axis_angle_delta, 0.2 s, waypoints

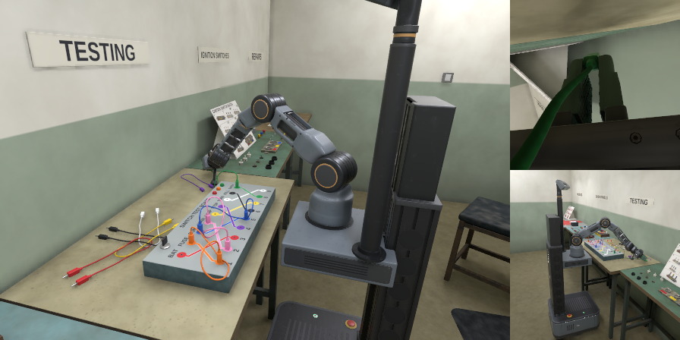R 641 -319 43, 57 -65 -50, 76 65 1, 11. Base. Camera 35 958 532, 27 -90 -34, -96 -29 2

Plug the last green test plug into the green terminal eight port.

position: -3.0 2.4 6.2; rotation: 0.69 0.66 -0.29 4.4; gripper: 0.0
base: 0.0 0.0 0.0
